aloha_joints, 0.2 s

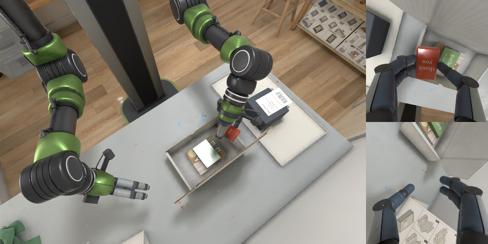R joints 13 8 104 0 -112 -58, 555 -256 950, 46 45 -77, 55 54 64, 50, tips 0 -34 145, 12 34 147, -12 33 146. L joints -9 8 98 35 -79 114, 565 82 920, 17 -1 -99, 27 -96 5, 39, tips 0 28 145, 12 -28 147, -12 -28 146. Torso joints 702. Base. Camera 667 -133 1497, -34 17 -92, 58 81 -6
[-0.161, 0.147, 1.706, 0.612, -1.386, 1.987, 0.31, 0.000, 0.028, 0.145, 0.012, -0.028, 0.147, -0.012, -0.028, 0.146, 0.232, 0.138, 1.807, -0.002, -1.946, -1.008, 0.40, 0.000, -0.034, 0.145, 0.012, 0.034, 0.147, -0.012, 0.033, 0.146, 0.702, 0.000, 0.000, 0.000]

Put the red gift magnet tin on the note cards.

[-0.296, 0.211, 1.569, 0.620, -1.393, 1.887, 0.20, 0.000, 0.012, 0.140, 0.012, -0.014, 0.143, -0.012, -0.015, 0.143, 0.233, 0.137, 1.808, -0.002, -1.947, -1.009, 0.40, 0.000, -0.034, 0.145, 0.012, 0.033, 0.147, -0.012, 0.034, 0.147, 0.702, 0.000, 0.000, 0.000]
